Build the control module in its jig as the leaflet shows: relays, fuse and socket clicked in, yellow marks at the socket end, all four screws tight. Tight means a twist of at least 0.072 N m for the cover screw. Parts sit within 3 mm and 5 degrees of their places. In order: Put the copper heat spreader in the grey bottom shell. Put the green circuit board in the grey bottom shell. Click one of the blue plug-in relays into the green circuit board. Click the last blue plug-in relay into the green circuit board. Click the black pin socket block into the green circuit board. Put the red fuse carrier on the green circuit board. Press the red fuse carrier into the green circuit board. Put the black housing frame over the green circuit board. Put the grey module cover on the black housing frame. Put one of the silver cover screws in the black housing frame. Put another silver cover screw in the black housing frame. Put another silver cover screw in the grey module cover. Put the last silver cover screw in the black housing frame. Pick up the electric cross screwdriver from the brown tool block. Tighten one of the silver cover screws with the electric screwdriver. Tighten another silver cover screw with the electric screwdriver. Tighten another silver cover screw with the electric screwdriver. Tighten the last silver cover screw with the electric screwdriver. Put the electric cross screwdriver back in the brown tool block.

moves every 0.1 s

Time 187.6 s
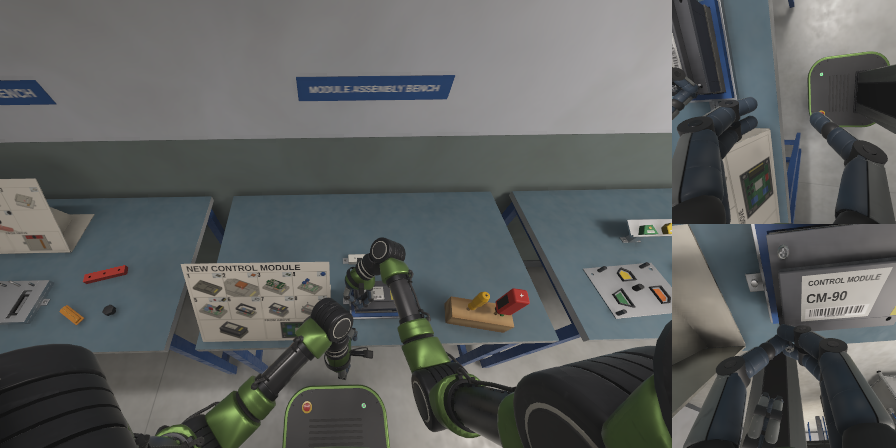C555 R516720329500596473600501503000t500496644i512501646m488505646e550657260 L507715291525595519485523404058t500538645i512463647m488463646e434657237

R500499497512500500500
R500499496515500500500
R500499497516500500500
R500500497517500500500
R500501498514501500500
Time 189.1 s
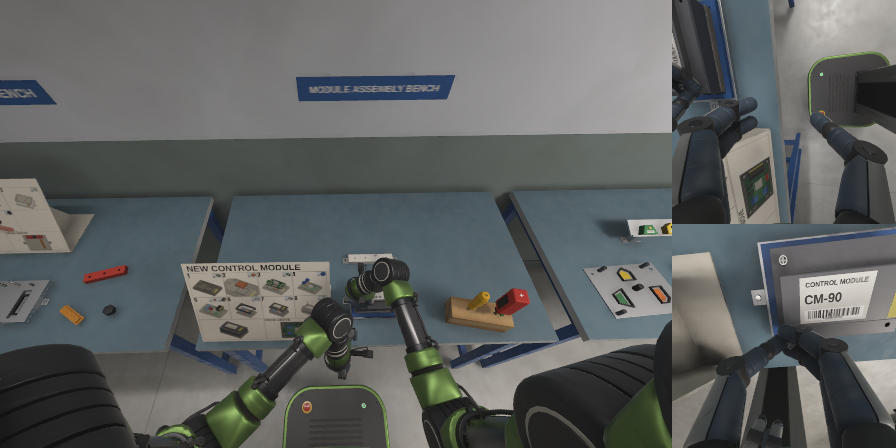C555 R516721329500600500600500502000t500496644i512502646m488505646e553658245 L507715291525595519485523404058t500538645i512463647m488463646e434657237

hold
Rt500500499i500500499m500500499
Rt500491501i500510501m500508501
Rt500482501i500519501m500517501
Rt500480501i500522501m500519501
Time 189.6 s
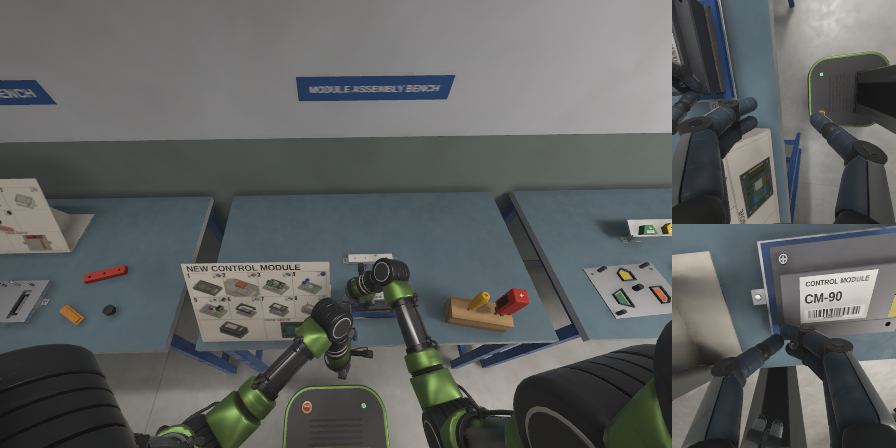C555 R516721329500600500600500502005t500488645i512508645m488511646e553658245 L507715291525595519485523404058t500538645i512463647m488463646e434657237

Ri500520501
Ri500516501
Ri500512501
Ri500509501
hold
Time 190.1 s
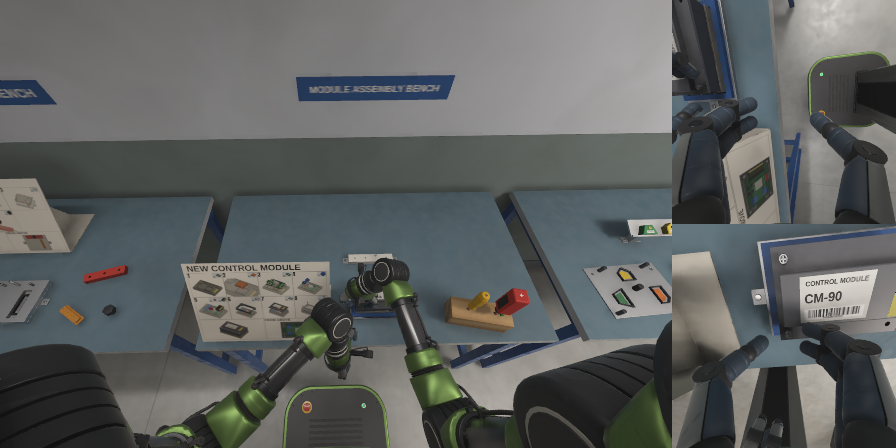C555 R516721329500600500600500502036t500474645i512528646m488525647e553658245 L507715291525595519485523404058t500538645i512463647m488463646e434657237

Ri500504501
R501500499i500502501
R502500499i500501501
R503500499i500500501
R504500499i500500501
R504500499i500500501
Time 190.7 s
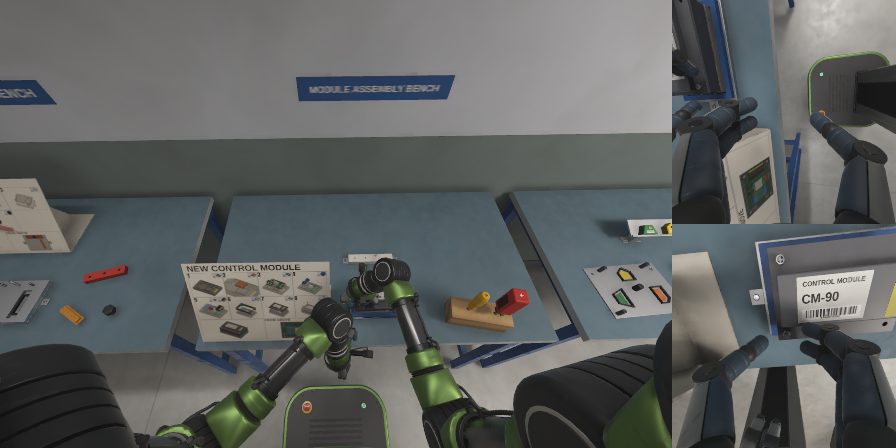C555 R517721329501600500600499502035t500474645i512527646m488525647e553658245 L507715291525595519485523404058t500538645i512463647m488463646e434657237

R504500499
Ri500501501
Ri500501501
hold
hold
Ri500501501
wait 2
R500495499i500501501
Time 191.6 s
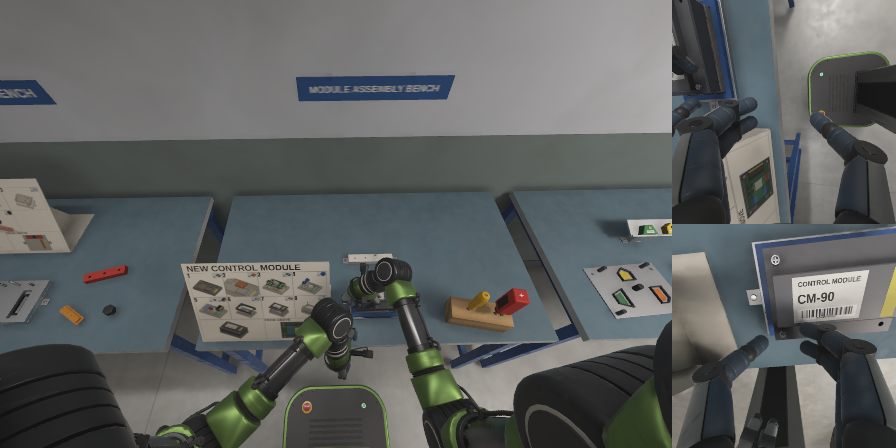C555 R517721329501600500600499502034t500474645i512525647m488525647e553658245 L507715291525595519485523404058t500538645i512463647m488463646e434657237

R500489499
R500485499
R500484499i500499499
R500489498
hold
